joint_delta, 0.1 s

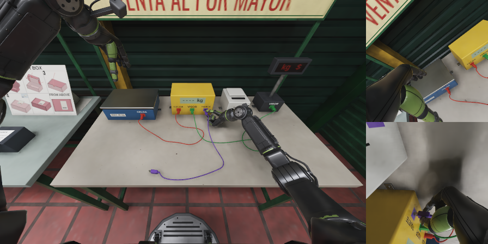R joints 43 27 -32 72 68 -59 149, 667 -151 847, 70 71 -7, -11 0 -99, 1, tips 15 36 124, 16 59 126, 6 45 62, -10 42 56, -22 42 51. L joints 103 43 -66 91 73 -97 43, 545 221 1159, 0 0 -100, -100 0 0, 96, tips 15 12 123, 21 -106 124, 4 -106 125, -13 -107 122, -28 -104 102. Torso joints 371. Base. Camera 104 0 1342, 70 0 -71, 0 -100 0

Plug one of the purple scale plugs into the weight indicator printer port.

R505496500490501500494499t502513496i502487495m500500500r500500501l501499500 B500500500
